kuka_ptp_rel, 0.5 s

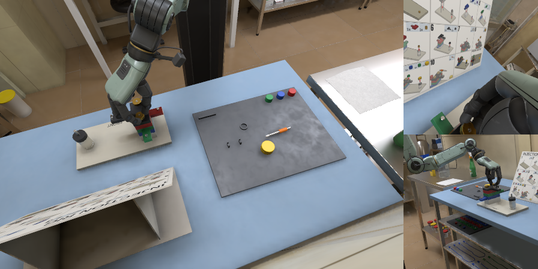R joints -6 8 99 -26 -80 44, 618 -20 131, 0 0 -100, 77 -64 0, 13, tips 16 39 148, 31 71 150, 8 73 150, -13 52 67. Torso joints 839. Base. Camera 936 246 600, -51 -14 -85, -20 98 -4

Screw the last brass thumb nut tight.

PTP_REL {A1 -4.10, A2 6.01, A3 -8.07, A4 -9.33, A5 -13.14, A6 25.45}
GRIP(0.5)
SET_thumb({thumb_x 2.1, thumb_y 0.5, thumb_z -0.4})
SET_middle({middle_x -0.1, middle_y -0.6, middle_z -0.9})
